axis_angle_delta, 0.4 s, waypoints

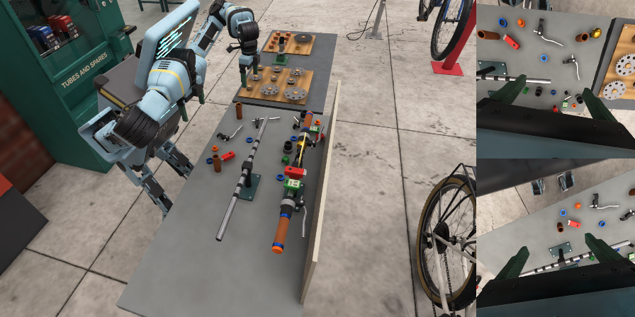R 300 -20 348, 0 0 -100, 0 100 0, 110. L 393 301 328, 0 0 -100, 0 100 0, 110. Base. Camera 892 -721 987, -35 60 -72, 89 45 -6

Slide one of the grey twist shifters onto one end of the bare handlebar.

right position: -0.1 0.1 0.0; rotation: -0.95 -0.30 0.09 0.1
left position: -0.1 0.1 0.0
base: 5.9 3.7 8.9
